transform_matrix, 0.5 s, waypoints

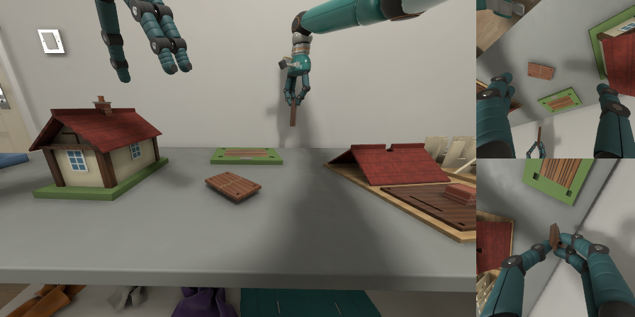R 448 -671 204, -1 -1 -100, 94 -35 0, 4, tips 0 -13 146, 12 13 147, -12 4 145. L 443 -159 238, 4 -25 -97, 99 17 0, 126, tips 0 75 145, 12 -74 147, -12 -74 147. Base. Head -46 18. Camera 161 -66 183, 66 -68 -31, -72 -70 0
right matrix: 0.346 0.938 -0.006 0.448 0.938 -0.346 -0.009 -0.671 -0.011 -0.002 -1.000 0.204; gripper: 0.004; thumb: 0.000 -0.013 0.146; index: 0.012 0.013 0.147; middle: -0.012 0.004 0.145
left matrix: -0.161 0.986 0.042 0.443 0.953 0.166 -0.252 -0.159 -0.256 0.000 -0.967 0.238; gripper: 0.126; thumb: 0.000 0.075 0.145; index: 0.012 -0.074 0.147; middle: -0.012 -0.074 0.147
base: 0.000 0.000 0.000
head: -0.799 0.314

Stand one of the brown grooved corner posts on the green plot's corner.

right matrix: 0.349 0.937 -0.003 0.447 0.937 -0.349 -0.005 -0.672 -0.006 -0.001 -1.000 0.205; gripper: 0.000; thumb: 0.000 -0.008 0.144; index: 0.012 0.005 0.143; middle: -0.012 0.005 0.145
left matrix: -0.160 0.986 0.045 0.441 0.954 0.167 -0.250 -0.160 -0.254 0.003 -0.967 0.239
base: 0.017 0.011 0.046
head: -0.797 0.314
